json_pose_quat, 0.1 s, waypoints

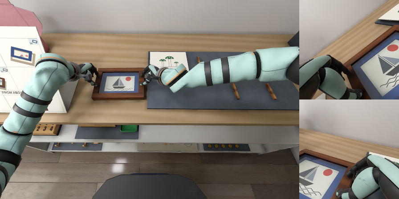R 563 33 796, 1 63 -78, 100 0 2, 21, tips 13 16 104, 12 62 105, 5 36 62. L 559 228 797, 2 -20 -98, -100 -3 -1, 21, tips 13 -16 105, 13 -63 105, 5 -37 63. Base. Head 0 46. Camera 194 1 1254, 51 0 -86, 0 -100 0
{"right": {"position": [0.563, 0.033, 0.796], "rotation": [0.230, -0.666, -0.668, -0.242], "gripper": 0.021, "thumb": [0.013, 0.016, 0.104], "index": [0.012, 0.062, 0.105], "middle": [0.005, 0.036, 0.062]}, "left": {"position": [0.559, 0.228, 0.797], "rotation": [0.067, 0.712, -0.695, 0.077], "gripper": 0.021, "thumb": [0.013, -0.016, 0.105], "index": [0.013, -0.063, 0.105], "middle": [0.005, -0.037, 0.063]}, "base": [0.000, 0.000, 0.000], "head": [0.000, 0.798]}

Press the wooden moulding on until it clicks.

{"right": {"position": [0.563, 0.028, 0.802], "rotation": [0.228, -0.666, -0.668, -0.240], "gripper": 0.025, "thumb": [0.007, 0.012, 0.104], "index": [0.011, 0.063, 0.105]}, "left": {"position": [0.559, 0.233, 0.803], "rotation": [0.064, 0.712, -0.695, 0.080], "gripper": 0.026, "thumb": [0.012, -0.011, 0.105], "index": [0.012, -0.063, 0.105], "middle": [0.005, -0.036, 0.061]}, "base": [0.000, 0.001, 0.000], "head": [0.007, 0.796]}
